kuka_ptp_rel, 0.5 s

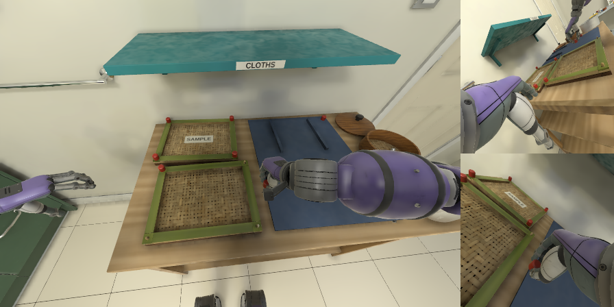R joints 78 60 -83 140 24 -79 78, 386 -146 79, 0 0 -100, 99 10 0, 14, tips 15 33 124, 24 62 126, 7 61 125, -10 43 56. L joints 14 40 39 91 94 -89 -69, 378 429 88, 23 -26 -94, -62 71 -34, 92, tips 15 7 125, 21 -100 126, 4 -100 125, -12 -101 122. Torso joints 454. Base. Head -5 50. Camera 153 -7 516, 64 -6 -77, -9 -100 0

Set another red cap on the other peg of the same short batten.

R: PTP_REL {A1 -0.06, A2 -23.46, A3 -4.58, A4 -1.01, A5 -3.99, A6 -14.55, A7 2.47}
R: GRIP(0.6)
L: GRIP(92.2)
